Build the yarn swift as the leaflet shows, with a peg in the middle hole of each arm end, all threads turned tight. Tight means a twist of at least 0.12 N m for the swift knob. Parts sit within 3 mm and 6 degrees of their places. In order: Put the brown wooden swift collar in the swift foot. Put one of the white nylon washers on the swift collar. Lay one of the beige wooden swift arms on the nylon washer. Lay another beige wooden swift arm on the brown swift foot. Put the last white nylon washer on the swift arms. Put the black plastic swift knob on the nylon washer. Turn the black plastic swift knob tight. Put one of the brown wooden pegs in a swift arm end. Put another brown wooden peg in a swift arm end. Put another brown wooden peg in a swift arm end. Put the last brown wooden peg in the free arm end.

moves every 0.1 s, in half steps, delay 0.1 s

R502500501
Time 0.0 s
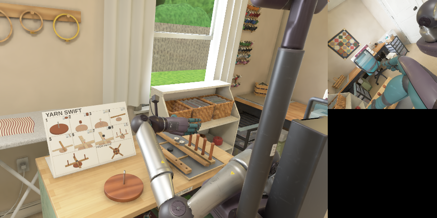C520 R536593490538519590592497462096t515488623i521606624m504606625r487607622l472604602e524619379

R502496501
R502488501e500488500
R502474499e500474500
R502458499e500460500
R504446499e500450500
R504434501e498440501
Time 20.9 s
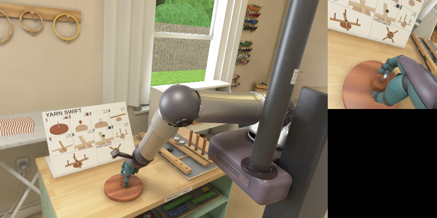C520 R476657463480598497478499598046t516516624i524577625m506577625r490540563l478539556e517541385

R502414501r500500502l500500502
R502420501r500500502
R502438501
hold
hold
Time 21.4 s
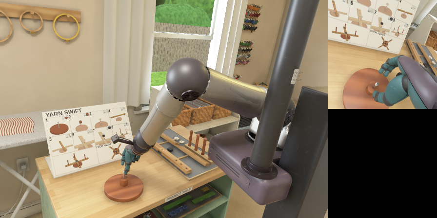C520 R476642463480598497478499598045t515517624i524577625m506577625r490540566l479539559e520525388

hold
R502498499
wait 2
Rt500497500i499504501m500496498
Rt500488501i497514502m499480488
Rt500478500i495523500m499472472
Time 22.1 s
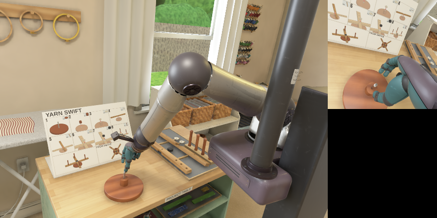C520 R476640463480598497478499598045t515516624i524578625m506576624r490540566l479539559e521523388

Rt500476498i494523497m500474459
Rt500483498i494514497m501487465
Rm501496483
Rm501499494
Rm500500497
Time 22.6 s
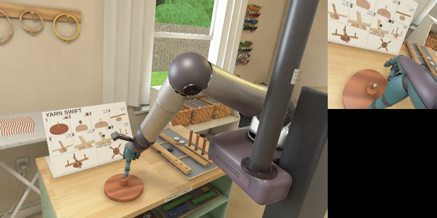C520 R476640463480598497478499598071t514488623i515606624m506544578r490540566l479539559e521523388

Rm500500497
hold
R505498505500498500500t500511502i500488502
R520496526500494500500t501516501i500483500
R538494553500488500500t500514499i500485497e487514517
R555490581499480502500t500509494i500488487e478526527
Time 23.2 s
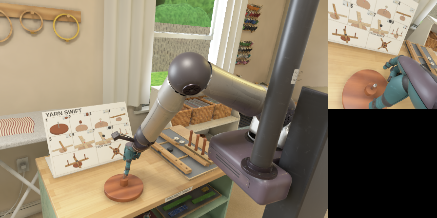C520 R477640464480598497477499597055t515498625i515594625m506543574r490540566l479539559e521523388

R569490601498476501500t500510488i501489484e470538538
R577488611498472501500t501510484i501490487e463546556
R580488614498472501500t501510488i501497495
R579488616499472502500t500504494i500498499
R581488616499472502500t500503498e463548610
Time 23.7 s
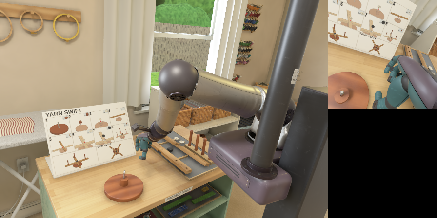C520 R489638483480598492461499592029t516516608i516576608m506543574r490540566l479539559e515530398

R581488616499472504500t500501499i500497499e469544628
R581488616497472503500t500503499i501495499m500500497r500500498l500501498e476544639
R581488616497472503500t500501500i500499500m500500499r499500500l500500501e486540647
R581488616498472501500i500502500m500500501r500500501e499538653
R579488616499470502500e510536651
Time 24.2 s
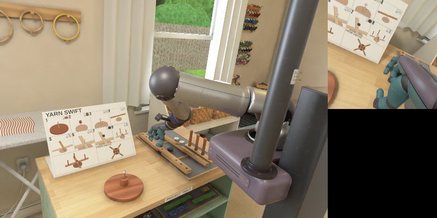C520 R505636507481597487444500583023t516520606i517572607m506543573r490540565l478539558e509539423

R579488616499470502500i500501500e524534655
R579488616499472502500e538534657
R582488614498472501500e547534651
R582488614498472501500e559530646
R582488614498472501500e569532640
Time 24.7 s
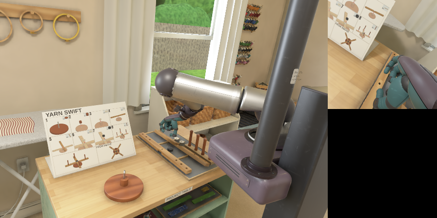C520 R521634531483597483428500569025t516519607i517574607m506543575r490540566l478539560e514546455

R581488616498472501500
R581488616498472501500
R582494614499472502500
R580502614499472502500e614538617
R577522609499474502500e625556609
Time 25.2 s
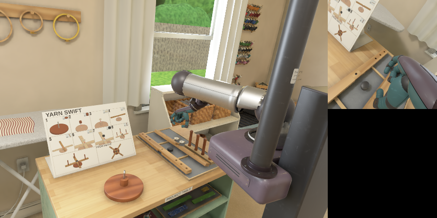C520 R537632555487597478415501553025t516519607i517574607m506543575r490540566l478539560e530551482

R569548599499476502500
R558580579499480502500
R543598559499486502500
R526602536
R514590518502496501500
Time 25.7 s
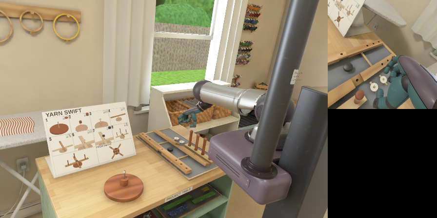C520 R550642574490596474408501538025t516519607i517574607m506543575r490540566l478539560e556564501

R505560505
R500530500502500501500
hold
hold
hold
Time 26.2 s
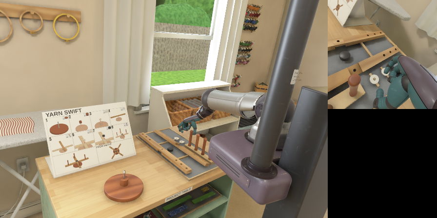C520 R552654576490596474407501537025t516519607i517574607m506543575r490540566l478539560e565572503

R499502498
R487518495
R472536489
R468552488
R470560488
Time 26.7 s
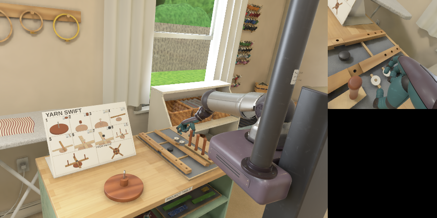C520 R549658576490596474407501537025t516519607i517574607m506543575r490540566l478539560e565574503

R482558491
R491550494
R499534498
hold
hold
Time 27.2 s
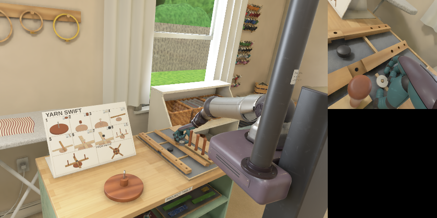C520 R546669575490596474407501537025t516519607i517574607m506543575r490540566l478539560e569581502

hold
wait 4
R501496496
hold
hold
R501498498
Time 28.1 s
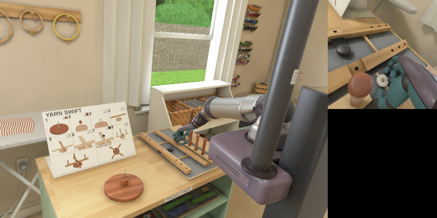C520 R546669574490596474407500537025t516519607i517574607m506543575r490540566l478539560e569581502

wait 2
Rt501504500i500495501
hold
Ri501495500
Ri501495500
Rt500503500i501495500
